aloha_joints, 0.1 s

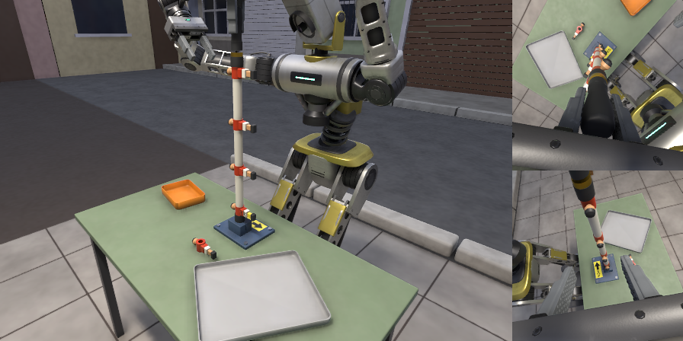R joints 101 65 -59 104 -44 91 -34, 358 -189 1157, 0 71 -71, 100 0 1, 60. L joints 155 -5 -121 59 -20 103 -11, 358 -36 1228, 0 0 -100, -90 -44 0, 31. Torso joints 336. Base. Camera 913 600 1224, -64 -65 -41, -71 70 1
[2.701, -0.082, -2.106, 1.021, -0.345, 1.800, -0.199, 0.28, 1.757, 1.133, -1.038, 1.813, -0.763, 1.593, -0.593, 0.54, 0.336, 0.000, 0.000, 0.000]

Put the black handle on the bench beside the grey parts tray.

[2.700, -0.077, -2.103, 1.028, -0.350, 1.798, 0.274, 0.18, 1.756, 1.133, -1.039, 1.815, -0.764, 1.591, -0.593, 0.54, 0.337, 0.000, 0.000, 0.000]
